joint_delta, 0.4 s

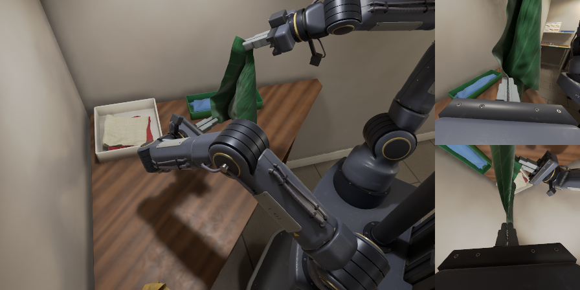R joints -21 -4 14 105 -49 44 -138, 476 -114 444, 82 12 -56, -15 99 0, 2. L joints -15 62 -24 72 78 95 -135, 531 -41 197, -25 -96 -13, -96 26 -5, 2. Torso joints 460. Base. Camera 225 520 889, 28 -55 -78, -87 -50 4

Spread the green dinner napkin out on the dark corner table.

R500504502502492504516502 L451339411624449437459502 B500500500
